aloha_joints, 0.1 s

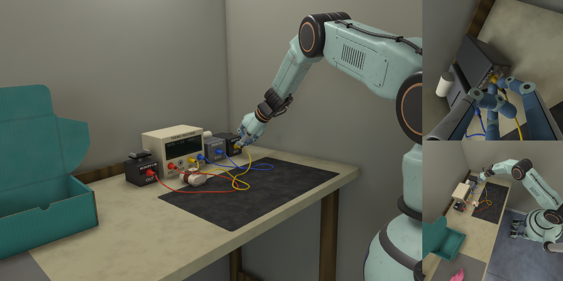R joints 30 59 63 69 28 91, 717 -313 58, 71 5 -71, -71 -5 -71, 18, tips 0 28 102, 10 12 145, -5 3 143. Torso joints 290. Base. Camera -155 630 391, 71 -66 -24, -69 -73 -5
[0.522, 1.030, 1.108, 1.199, 0.486, 1.591, 0.12, 0.000, 0.028, 0.102, 0.010, 0.012, 0.145, -0.005, 0.003, 0.143, 0.290, 0.000, 0.000, 0.000]

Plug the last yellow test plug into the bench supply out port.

[0.517, 1.040, 1.099, 1.224, 0.485, 1.570, 0.00, 0.000, 0.028, 0.103, 0.001, 0.003, 0.141, 0.004, 0.000, 0.138, 0.290, 0.000, 0.000, 0.000]
